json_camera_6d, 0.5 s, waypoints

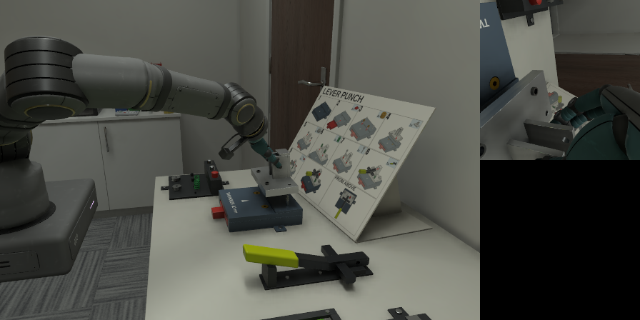R 81 2 824, 64 69 35, -19 -30 93, 27, tips 14 19 105, 20 58 106, 6 58 105. Base. Camera 385, -1 -95 -31
{"arm": {"position": [0.081, 0.002, 0.824], "rotation": [-0.746, 0.662, 0.067, -0.185, -0.303, 0.935], "gripper": 0.027, "thumb": [0.014, 0.019, 0.105], "index": [0.020, 0.058, 0.106], "middle": [0.006, 0.058, 0.105]}, "base": [0.000, 0.000, 0.000]}

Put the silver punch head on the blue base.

{"arm": {"position": [0.077, 0.006, 0.827], "rotation": [-0.768, 0.640, 0.036, -0.194, -0.285, 0.939], "gripper": 0.012, "thumb": [0.016, 0.054, 0.090], "index": [0.017, 0.040, 0.099], "middle": [0.004, 0.040, 0.098]}, "base": [0.000, 0.000, 0.000]}
